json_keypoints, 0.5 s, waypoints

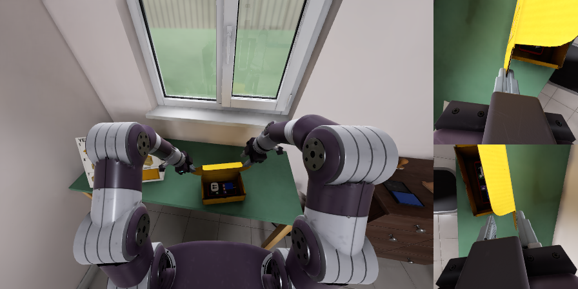R 463 -117 1002, 22 32 -92, 95 13 27, 40. L 470 142 909, 27 -34 -90, -96 -19 -22, 2. Base. Camera 23 3 1519, 72 2 -69, 3 -100 0
{"right": {"points": [436.4, -154.4, 1112.3, 434.1, -120.5, 993.4, 491.3, -112.5, 1009.7]}, "left": {"points": [436.8, 182.4, 1017.4, 459.1, 140.1, 906.8, 480.0, 144.2, 911.6]}, "base": [0.0, 0.0, 0.000]}

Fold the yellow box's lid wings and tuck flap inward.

{"right": {"points": [483.1, -227.9, 1067.2, 468.9, -184.6, 952.2, 527.1, -175.9, 964.0]}, "left": {"points": [437.3, 181.4, 1015.4, 459.7, 139.6, 904.7, 478.9, 143.3, 909.0]}, "base": [-0.1, 0.1, 0.000]}
